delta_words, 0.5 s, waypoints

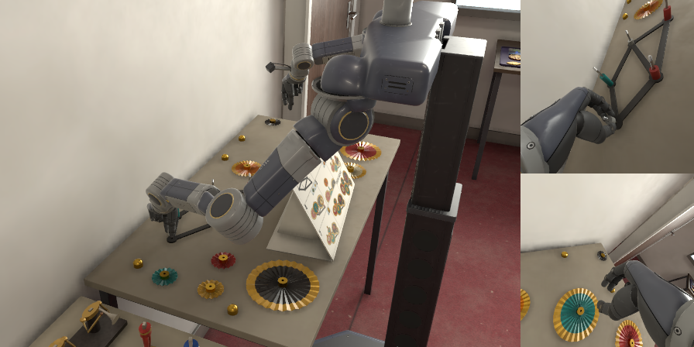R 103 731 1748, 0 100 0, -17 0 99, 27, tips 15 26 124, 24 68 125, 6 68 125, -10 40 66, -21 39 59. L -256 898 1216, 0 100 0, 28 0 -96, 9, tips 16 -34 124, 24 -58 125, 6 -58 125, -10 -43 56, -22 -42 51. Base. Camera 1735, 0 50 86, 100 0 0

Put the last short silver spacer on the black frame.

R down 1 away 1 open 1t499500500i500500500m500499500r500500499l501500499 L down 12 tipaway 0 close 9t501489497i499506498m500505498r500500500l500500500 B500500500
